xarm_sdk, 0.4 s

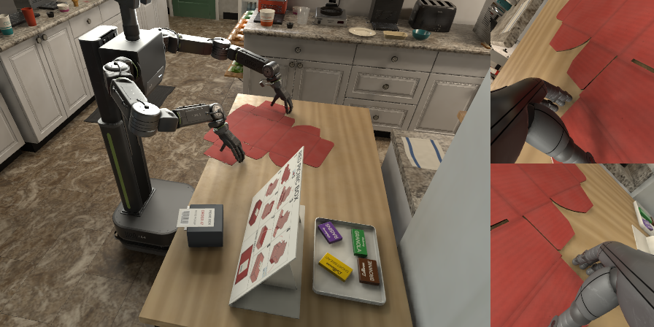R 532 -222 896, -9 3 -100, 96 -26 -10, 81, tips 13 -10 103, 18 89 104, 3 93 104, -11 90 102, -24 88 86. L 690 210 896, -9 5 -100, -90 42 10, 81, tips 13 10 103, 18 -89 104, 3 -92 104, -11 -90 102, -24 -88 86. Base. Camera 776 -1311 1757, -13 76 -63, 98 19 3
right.set_servo_cartesian([531.5, -221.9, 896.1, -174.4, 0.0, 74.6])
right.set_gripper_position(850)
right.move_thumb(12.6, -10.4, 103.3)
right.move_index(17.7, 89.0, 104.2)
right.move_middle(3.2, 92.6, 104.4)
right.move_ring(-10.5, 90.0, 102.1)
right.move_little(-23.7, 87.9, 85.7)
left.set_servo_cartesian([690.4, 210.1, 896.2, 174.4, 0.3, -115.2])
left.set_gripper_position(850)
left.move_thumb(12.7, 10.3, 103.3)
left.move_index(17.7, -89.0, 104.3)
left.move_middle(3.0, -92.3, 104.5)
left.move_ring(-10.5, -90.1, 102.1)
left.move_little(-23.6, -87.9, 85.7)
base.move(0.0, 0.0, 0.0)

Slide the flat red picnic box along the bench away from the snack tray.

right.set_servo_cartesian([534.0, -220.8, 895.1, -173.9, -0.2, 80.5])
right.move_thumb(12.5, -10.3, 103.3)
right.move_index(17.8, 89.0, 104.3)
right.move_middle(3.8, 87.6, 106.1)
right.move_ring(-10.6, 89.9, 102.2)
right.move_little(-23.7, 87.8, 85.8)
left.set_servo_cartesian([641.5, 220.6, 895.1, 173.9, 0.6, -108.7])
left.move_middle(3.0, -87.6, 106.2)
base.move(0.0, -0.1, 0.0)
